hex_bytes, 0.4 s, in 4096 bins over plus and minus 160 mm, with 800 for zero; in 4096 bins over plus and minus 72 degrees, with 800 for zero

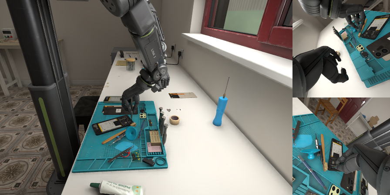R -55 355 582, 2 100 5, -100 2 -6, 1, tips 13 30 105, 19 40 105, 5 47 106, -8 35 52, -18 33 47. L 65 335 743, -6 100 0, -19 -1 98, 14, tips 14 -21 91, 14 -59 92, 5 -37 63, -8 -33 55, -18 -33 50. Base. Camera 1180, 1 45 89, 100 -2 0

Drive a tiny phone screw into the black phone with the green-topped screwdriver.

8068007C7800800800FFF800800800800800800800800800800800800800800800800800800800800800D2C800800800800800800800800800800800800800800800800800800
